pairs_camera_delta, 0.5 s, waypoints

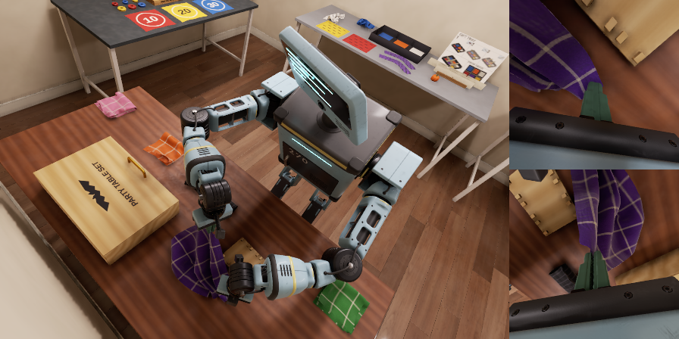R -145 194 899, -19 62 76, -84 30 -45, 2. L -77 433 928, -19 61 77, 95 31 -1, 0. Base. Camera 1005, 19 -62 -76

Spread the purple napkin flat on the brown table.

R: position x=+2 y=-2 z=-5 rotation rx=+0.2 ry=-0.1 rz=+0.0 grip=+2 | L: position x=-1 y=+1 z=+1 rotation rx=-0.2 ry=-0.6 rz=-0.2 | base forward=+0 left=+0 turn_left=+0.0
